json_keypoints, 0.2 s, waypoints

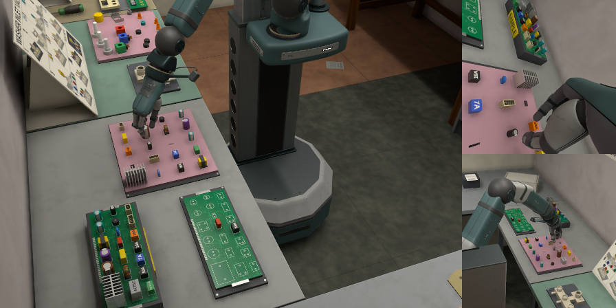R 371 -546 85, -11 -9 -99, 64 -77 0, 11, tips 15 28 124, 15 65 126, 6 43 74. Base. Camera 1404 -674 909, -70 25 -67, 34 94 0
{"arm": {"points": [383.8, -535.3, 204.2, 360.8, -533.9, 85.4, 380.8, -558.1, 85.4], "thumb": [15.3, 28.0, 124.4], "index": [15.1, 65.4, 125.6], "middle": [6.3, 43.4, 74.1]}, "base": [0.0, 0.0, 0.000]}

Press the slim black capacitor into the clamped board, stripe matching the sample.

{"arm": {"points": [383.3, -536.3, 197.1, 360.5, -535.0, 78.3, 380.5, -559.1, 78.3], "thumb": [15.1, 27.9, 124.4], "index": [14.6, 65.1, 125.5], "middle": [6.3, 43.5, 74.3]}}
